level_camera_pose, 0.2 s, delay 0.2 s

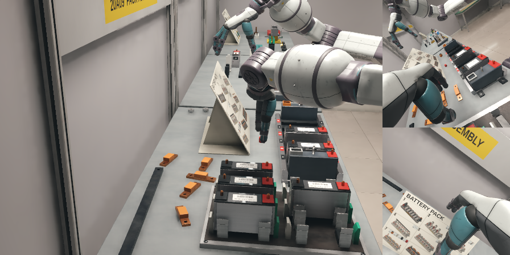R 172 325 1707, 0 100 0, -100 0 8, 119, tips 21 -14 152, 30 130 154, 6 130 155. L 216 477 1242, -1 100 2, -15 2 -99, 64, tips 22 -16 154, 30 -100 155, 6 -101 155. Base. Camera 660, 0 35 94, 100 0 0
R543581677500600500400500508119t500500500i500500500m500500500 L554619561499600502485502401064t500500500i500500500m500500500 B500500500

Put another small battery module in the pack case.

L540625542499600500486500401064i500499500
